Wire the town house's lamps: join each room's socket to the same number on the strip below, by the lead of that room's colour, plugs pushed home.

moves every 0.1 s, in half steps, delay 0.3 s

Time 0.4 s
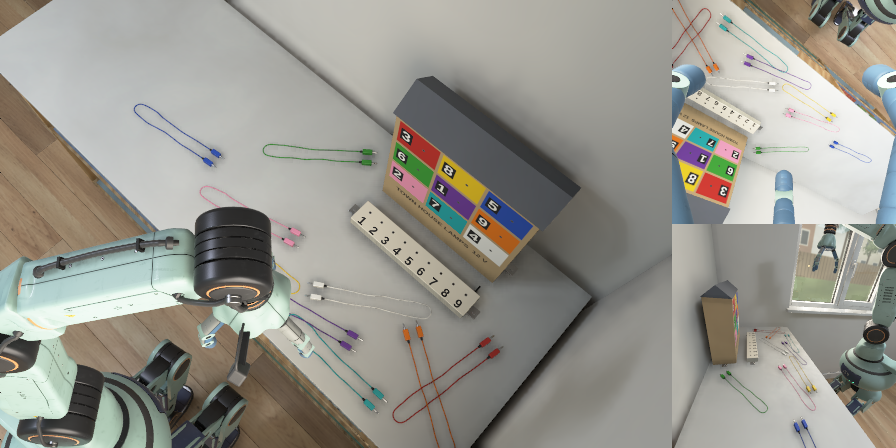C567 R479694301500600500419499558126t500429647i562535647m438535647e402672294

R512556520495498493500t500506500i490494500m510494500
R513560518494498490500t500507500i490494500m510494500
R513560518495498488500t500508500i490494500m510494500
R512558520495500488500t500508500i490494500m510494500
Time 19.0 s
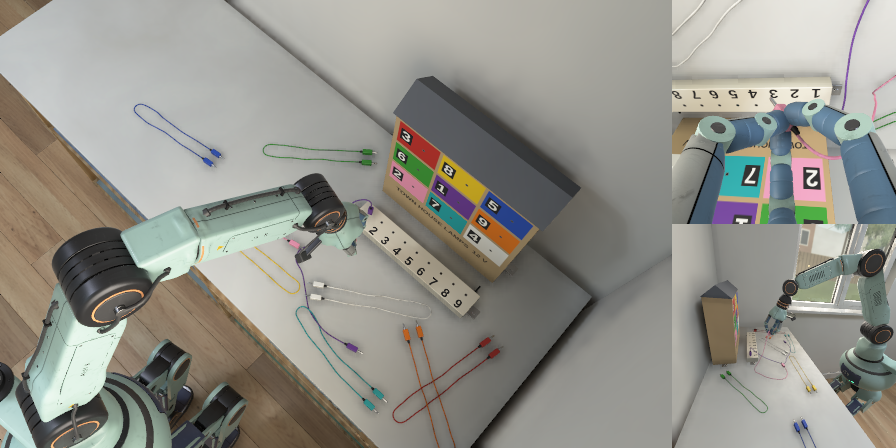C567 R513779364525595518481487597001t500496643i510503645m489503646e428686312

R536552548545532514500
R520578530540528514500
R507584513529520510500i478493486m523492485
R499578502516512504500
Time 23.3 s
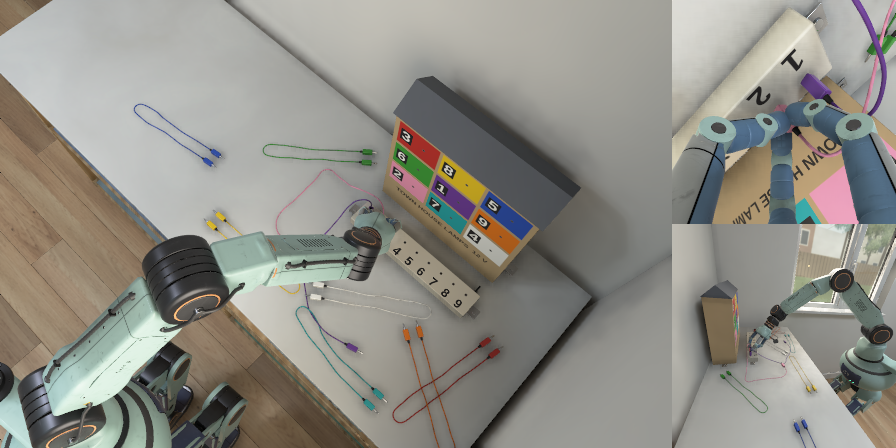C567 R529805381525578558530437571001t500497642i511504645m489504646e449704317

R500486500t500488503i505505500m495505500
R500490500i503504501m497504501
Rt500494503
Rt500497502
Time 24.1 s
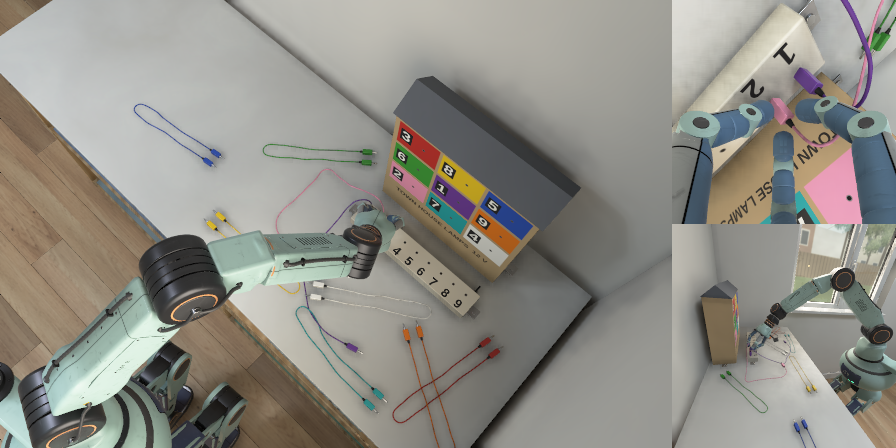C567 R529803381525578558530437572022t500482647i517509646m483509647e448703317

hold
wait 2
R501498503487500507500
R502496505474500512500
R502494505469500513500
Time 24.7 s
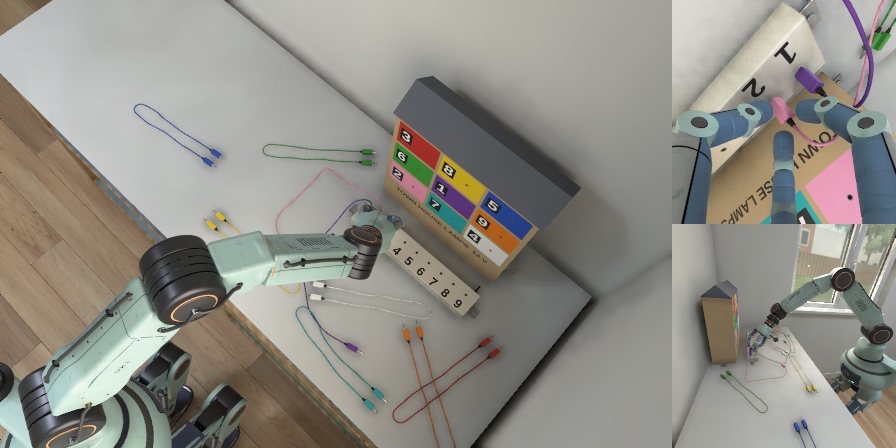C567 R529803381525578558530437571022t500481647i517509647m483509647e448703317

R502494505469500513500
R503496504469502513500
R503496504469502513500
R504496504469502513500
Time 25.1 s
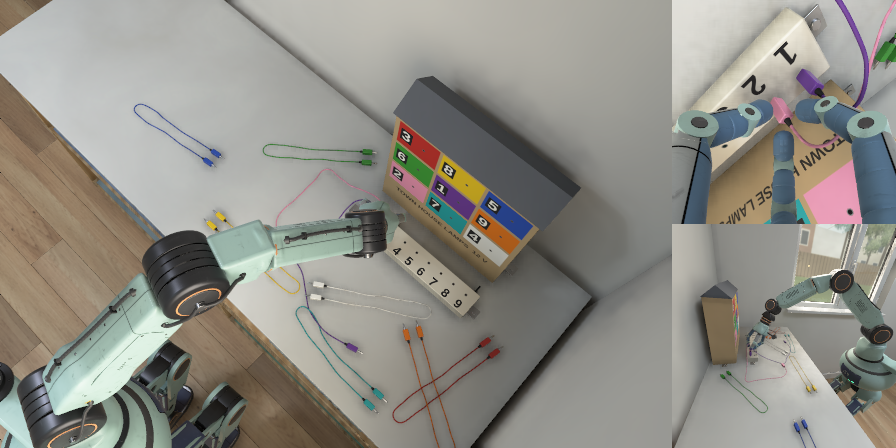C567 R529802381518589543535453581022t500481647i517509647m483509647e448705319

R503498504471502512500
R502498501481500506500
hold
hold
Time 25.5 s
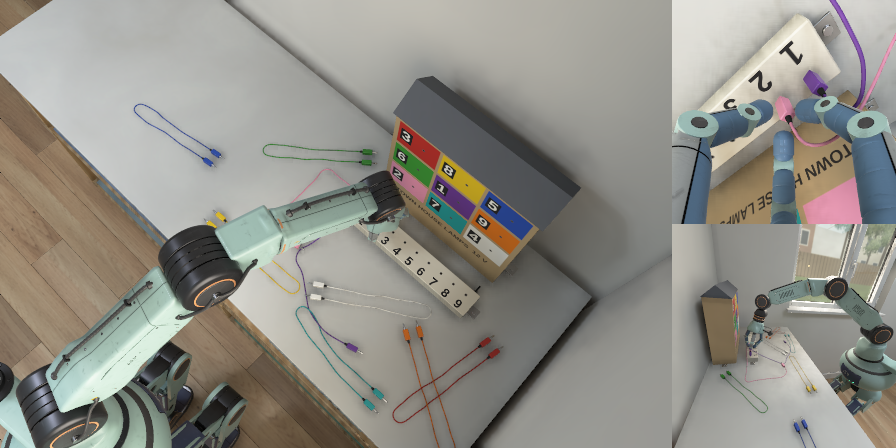C567 R529801382509597521539477589022t500481647i517509647m483509647e452713325

hold
R500502504t500505500i496498500m505498500
R499502506
R498502504t500505500i496498500m505498500
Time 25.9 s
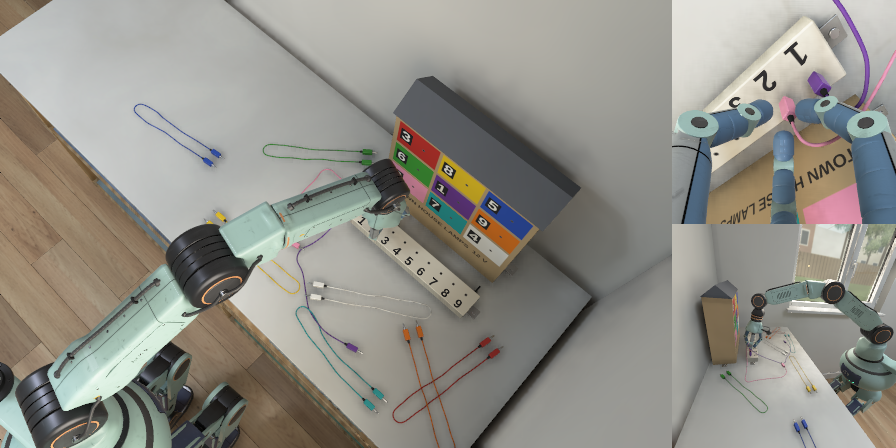C567 R529801382507598516539483590022t500481647i517509647m483509647e453717327

Rt500505500i495498500m505497500
Rt500505500i496498500m504497500
Rt500505500i495498500m505497500
Rt500505500i495497500m505497500
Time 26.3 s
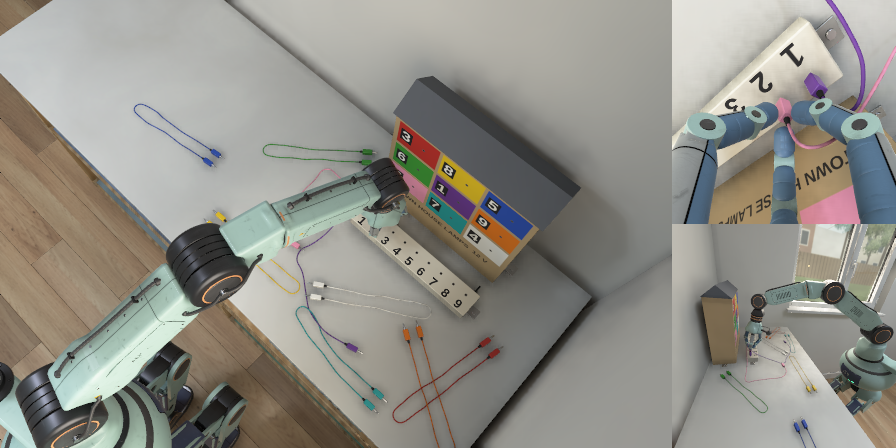C567 R529801382507598516539483590012t500486647i513507647m488507647e453718327

Rt500505500i495497500m500500499
R499508497t500505500i499500500
R499516497t500502500i498499499m502499499
R500520500t500505496i491494494m511494495
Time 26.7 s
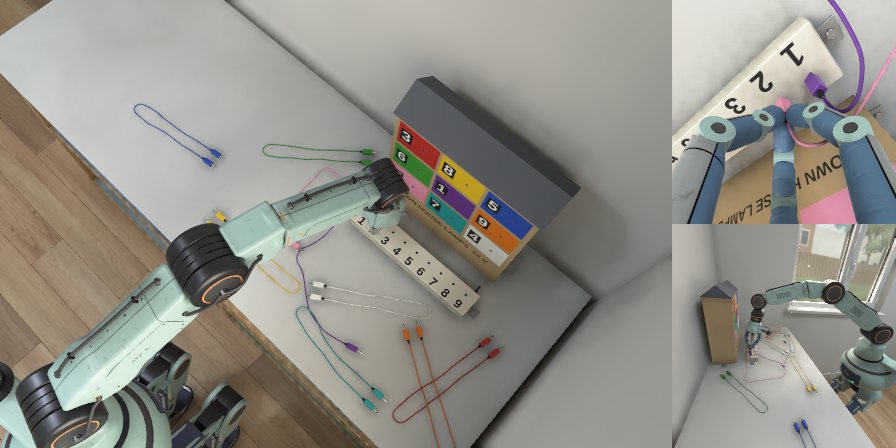C567 R529801382507598516539482590003t500492647i509505647m491505648e453718327

R500524500t500504497i491493495
R500526500
R500526500
hold
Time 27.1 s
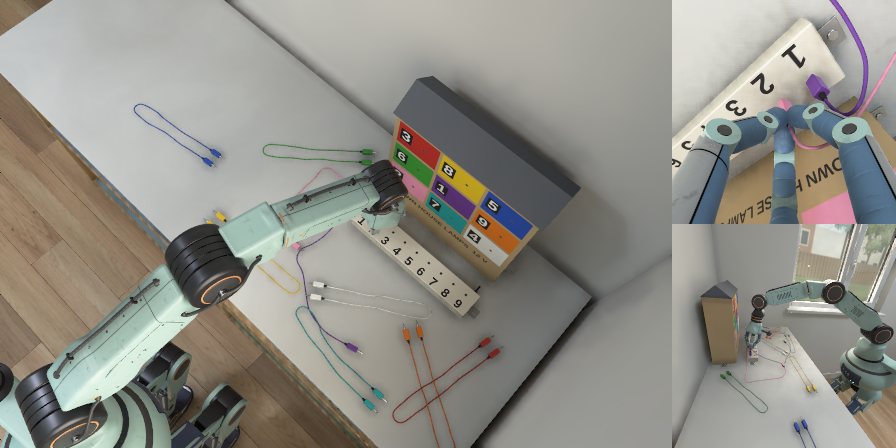C567 R529802382508598516539482590001t500495646i508506647m491505647e453718327

hold
R500516500t500502499i493495496m509495496
R500508500t500496500i499499498m502499498
R500502500t500488501i506503499m495503499
R498500499t500487501i508504500m492505500
R498498499499500502500t500489501i508505501m492505500
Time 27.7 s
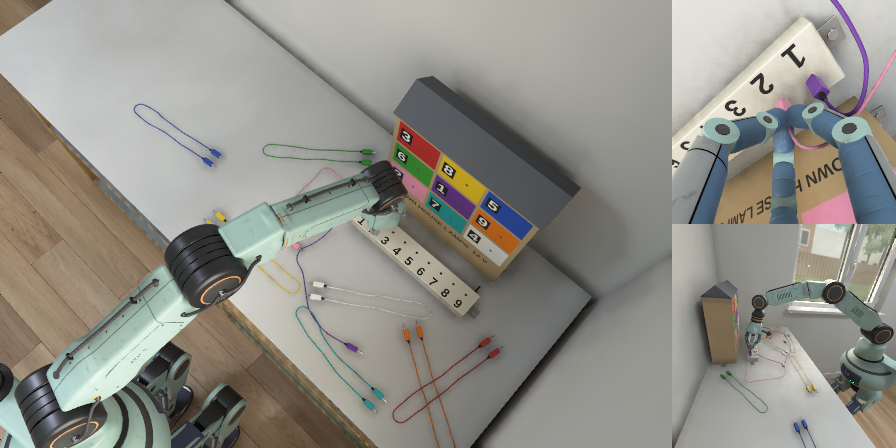C567 R529802382508598517539482590001t500495646i508505647m491505647e453718327

hold
Rm498501500
Ri503502500
hold
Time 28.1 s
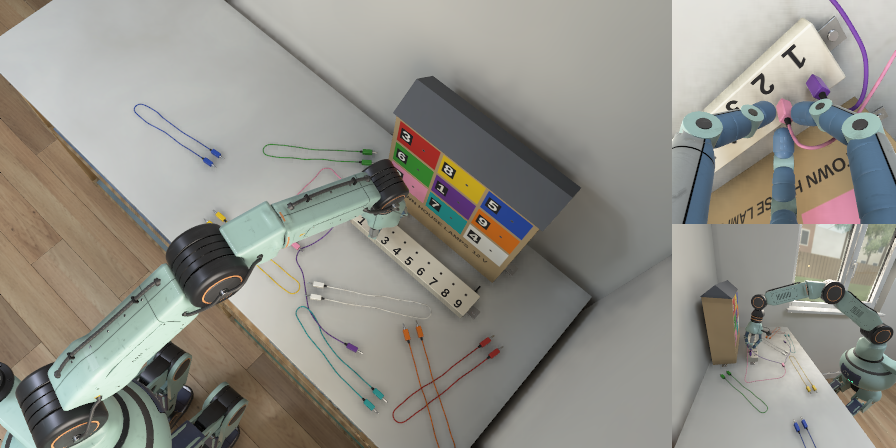C567 R529802382507598516539483590018t500483647i514508646m485508647e453718327

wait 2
R499466493503506499500
R497434480506516501500
R501432458508532506500i500500501
R508444439509548513500i499499500
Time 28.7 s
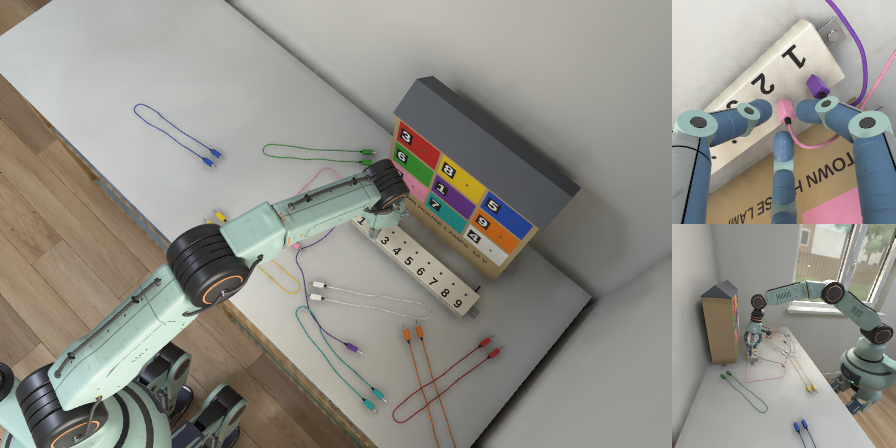C567 R529802382507599516539483590023t500481647i517510646m483509647e453718327

R514464429510558521500
R516480428509560522500
R517492430509560522500
R516496432508560524500
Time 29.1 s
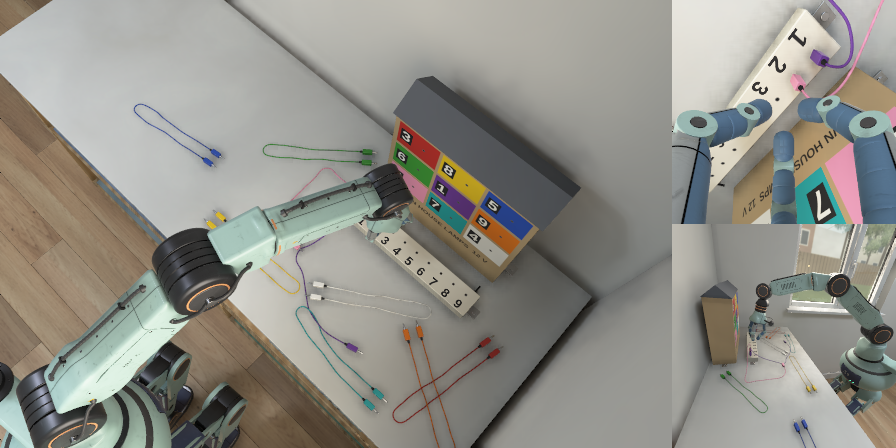C567 R529788374507598520560480578024t500480647i518511647m483509647e450709321

R515498434509560527500
R516500437509560527500
R516502437509560527500
R515504438509558527500
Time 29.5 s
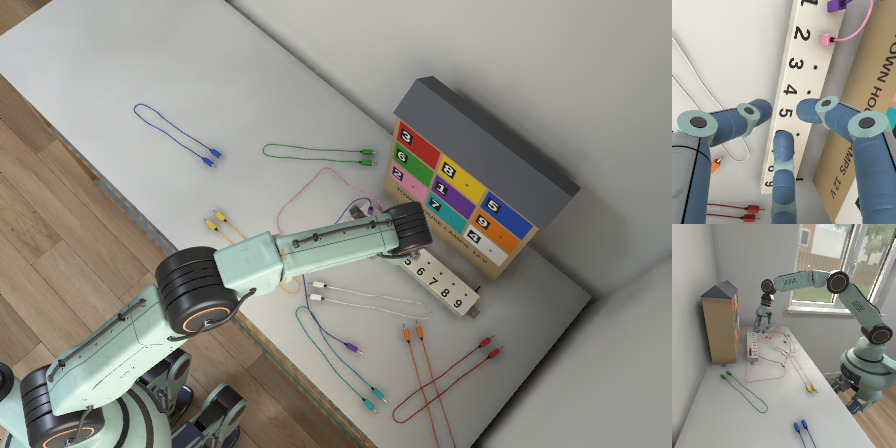C567 R533785359500597525591489541023t500480647i517510647m483509647e453706313

R515506438508558529500
R515508438509558531500
R515508438509558531500
R516508437509556531500
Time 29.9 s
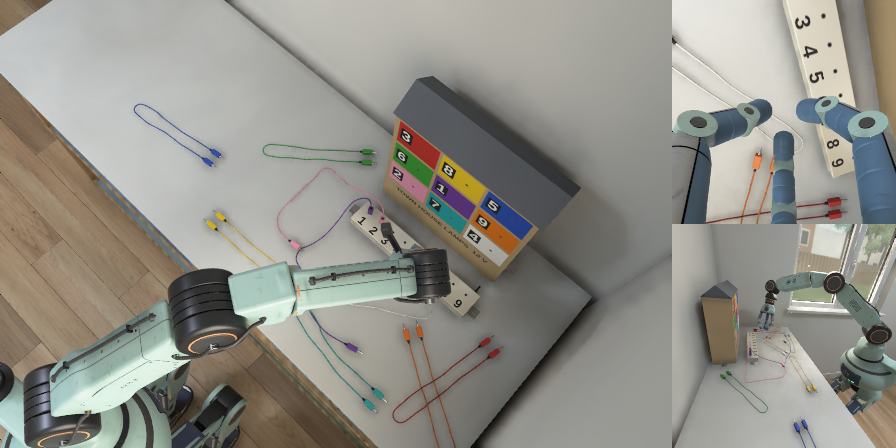C567 R536785345493594534600508496023t500480647i517510647m483509647e457707305

R515510436509556531500
R516514432509556531500
R516518428510556534500
R516522428510554534500
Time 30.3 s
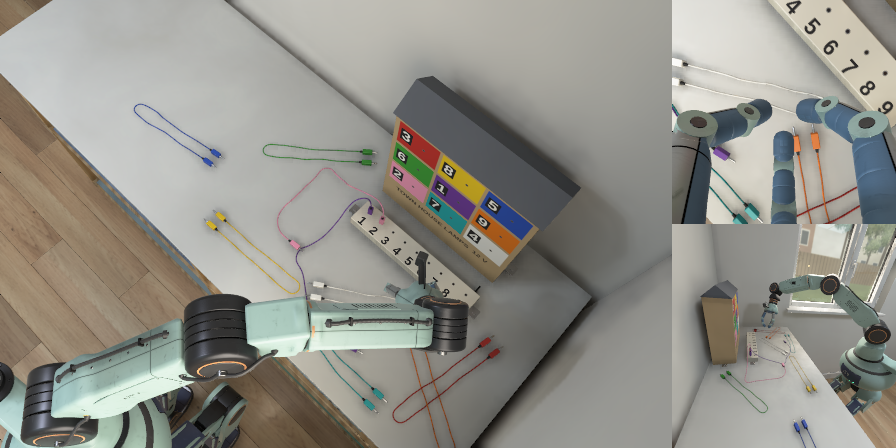C567 R540787331489589544584532456023t500480647i517510647m483509647e462710296

R518532429510550534500
R515546434510544534500
R510558462507528526500
R504558493504512515500
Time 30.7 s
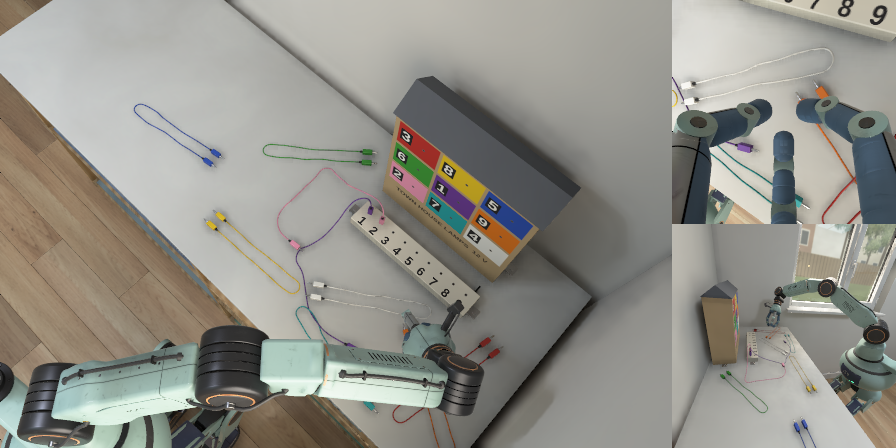C567 R543790316488582555547554430023t500480647i517510647m483509647e467715286

R499536506501504507500
hold
R498502499
hold
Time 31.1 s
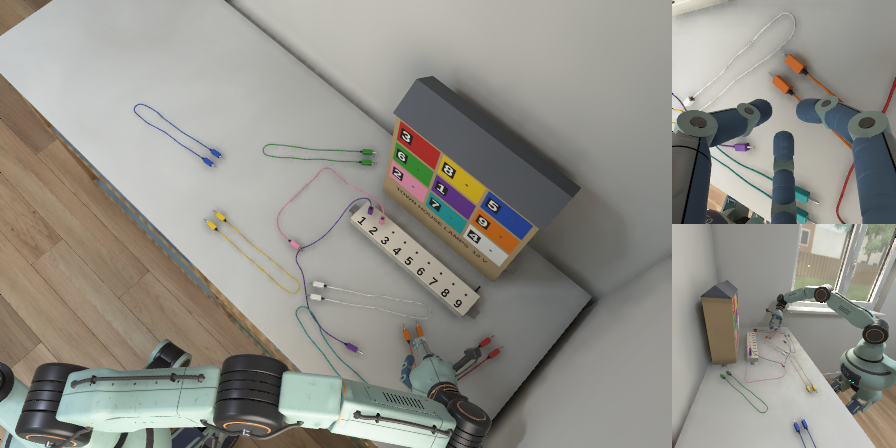C567 R545801308485577562519564426023t500480647i517510647m483509647e472726279

R500504504
R493524523
R484544541
R485544539
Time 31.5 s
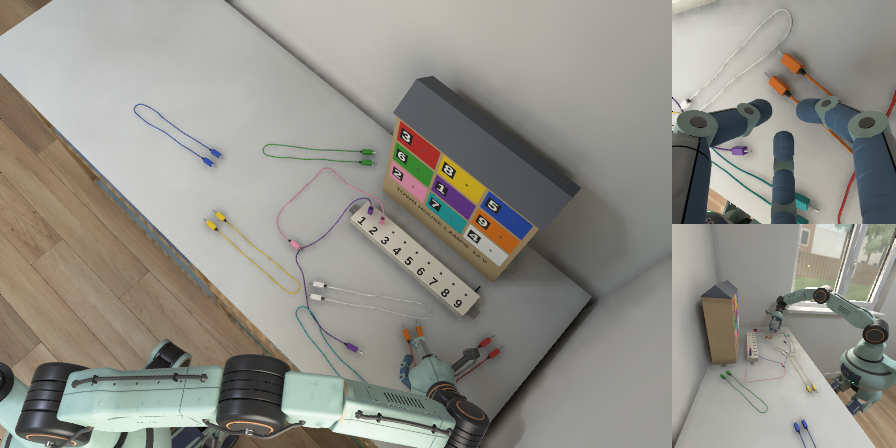C567 R545803308485577563518564426023t500480647i517510647m483509647e473726279

R491534531
R495522522
R495514520
R496508512
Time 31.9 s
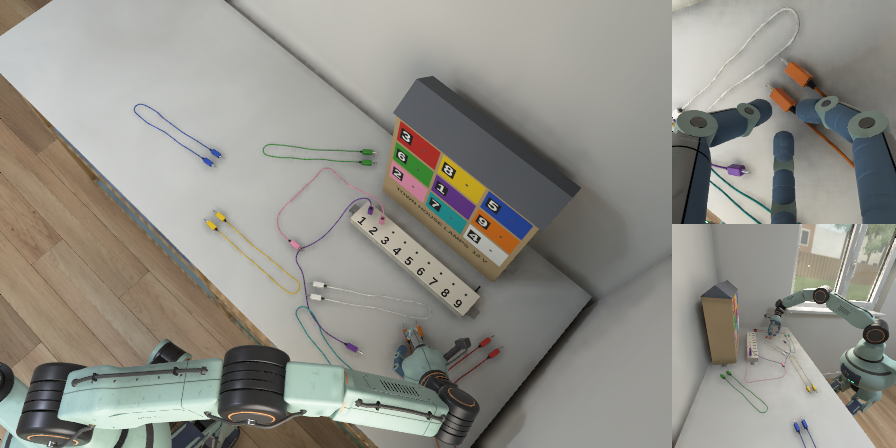C567 R542810315485577562518564425023t500480647i517510647m483509647e473727283

Ri500502501m499502501
hold
Ri501503502m499504502
Rt500505500i498501502m503501502
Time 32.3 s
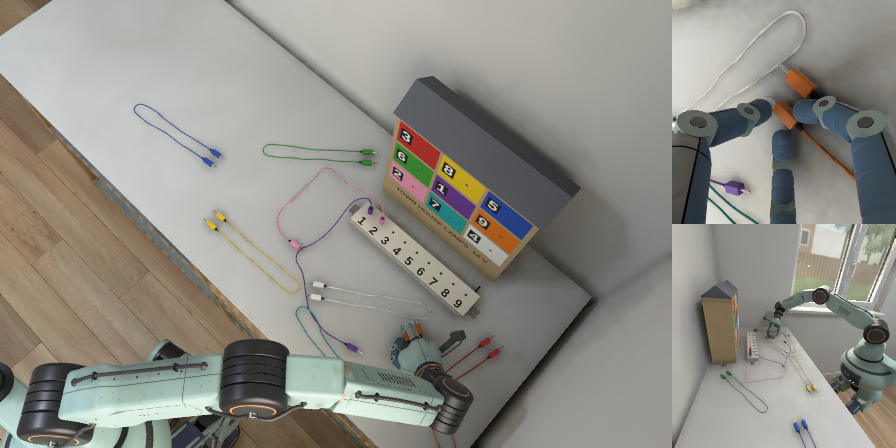C567 R542813318485577562518564425020t500480647i516508645m485507646e473727285

R501510503i497500501m503500501
R503514504t500505500i496499501m504500501
Rt500505500i496500501m504500501
R501510503t500505500i501503501m500504501
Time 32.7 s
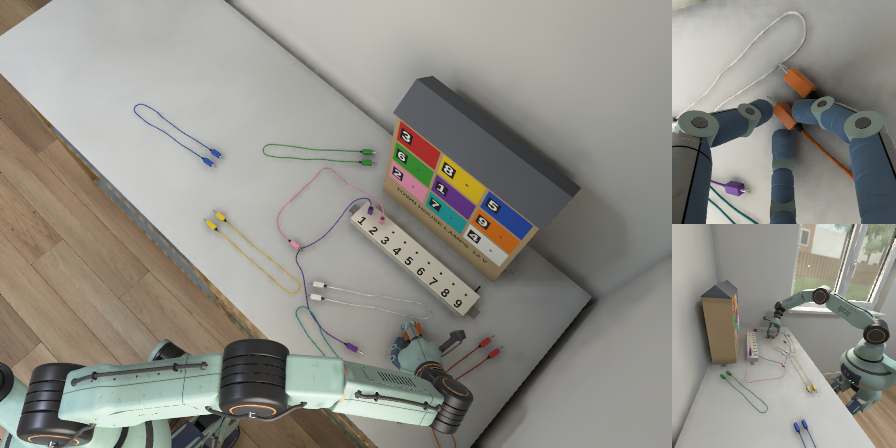C567 R542813318485577562518564425017t500483647i515507646m486506646e473727285

Rt500505500
Rt500504498i496501499m505502499
R499498502t500507496i490498497m511498496
R500486500t500505497i492498498m509499498
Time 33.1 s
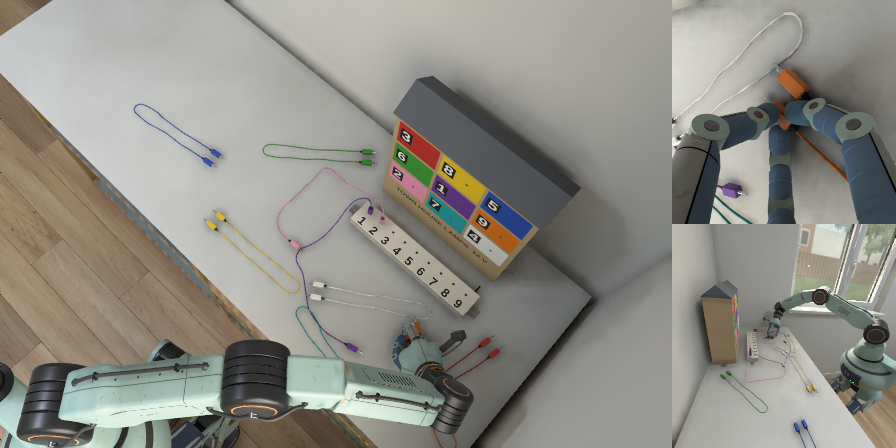C567 R542814319485577562518564426009t500488647i512503645m488503646e473728285

R500456500t500505497i491498496m509498496
R500432500i490497495m510497495
R500450500t500503498m511497494
R500480500t500504498i488496494m512496494
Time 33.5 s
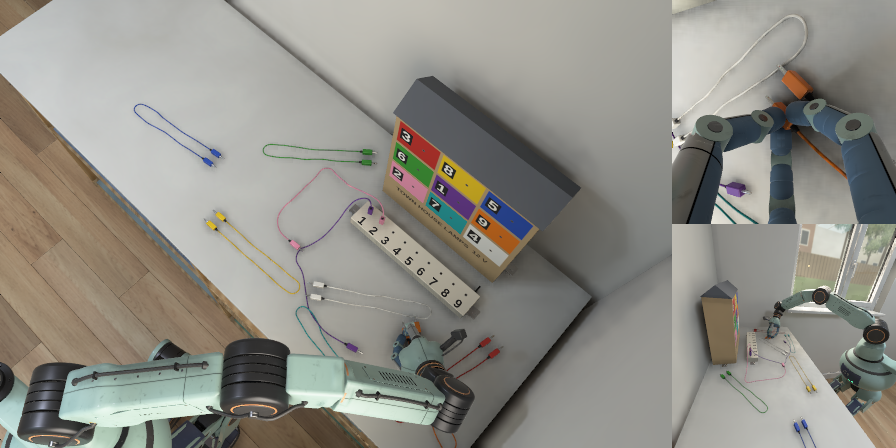C567 R542812319485577562518564425005t500493645i511504646m489504646e473727285

Ri487495493m513496493
Rt500505498i486495493m514495493
R501496498i485494492m515495492
R503470495500498491500t500506497i484494491m516494491
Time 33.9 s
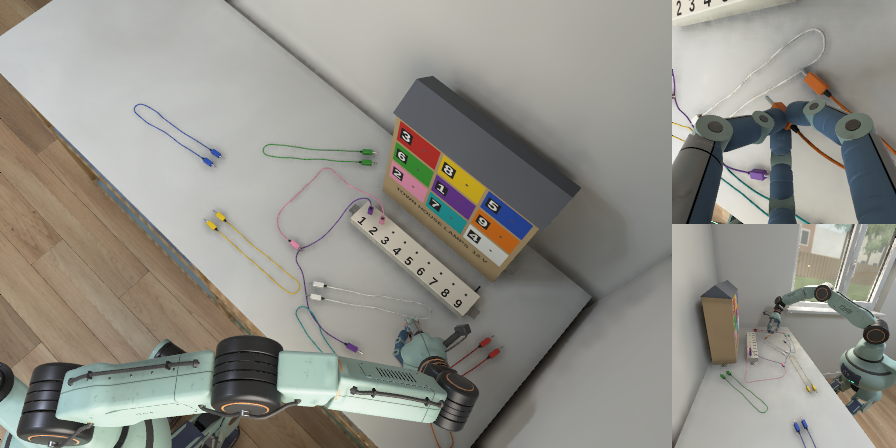C567 R542803319485577562518564425004t500494644i511504646m489503646e471722285

R505442494501494480500t500506496i483494490m517494490
R511434501500484464500t500507495i482493489m518493489
R521440511500474451500i481493488m519493488
R528452521498470445500t500507496i480492487m520492487
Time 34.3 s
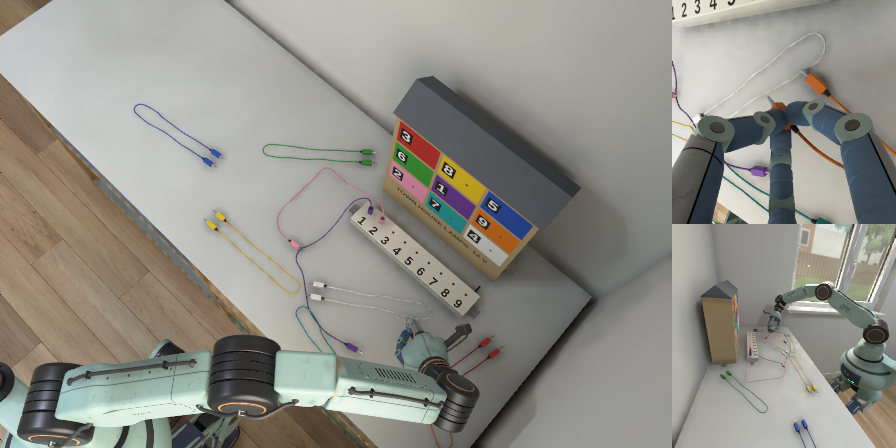C567 R543799318488577562522563426003t500495644i511503646m489503646e469720285

R529462523495468444500i479492486m522492486
R530468524493466443500t500507496i478491486m522491486
R530474524489466445500
R531478527488466444500i478492486m523492486
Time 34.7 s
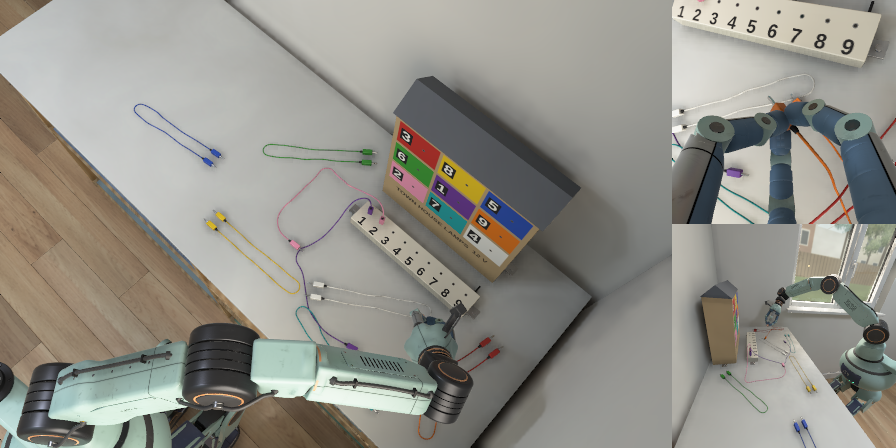C567 R548787321505579561557548433001t500496642i510503646m489503646e463710287

R529480528487466446500
R529482526484464447500
R531486527481466450500
R533490528479466449500
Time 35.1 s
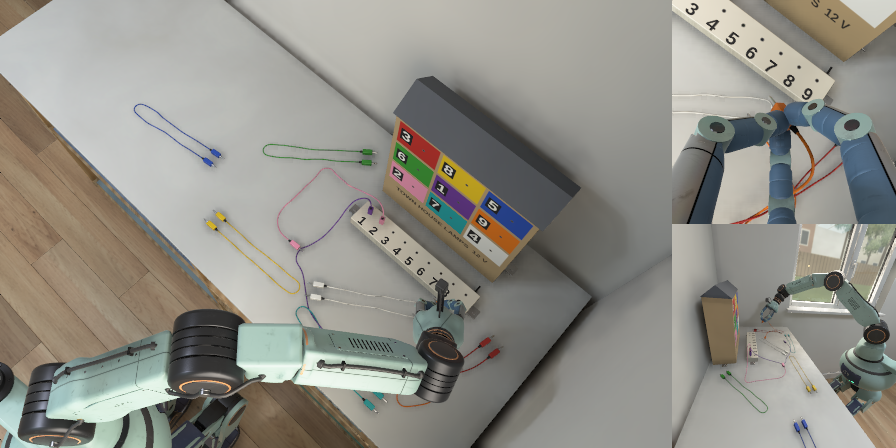C567 R555781327523578558586512450001t500496642i510503645m489502646e459704291

R532492530477466448500
R534498531474466449500
R536504531471468452500
R533520528469468455500t500509495i479491487m522491486
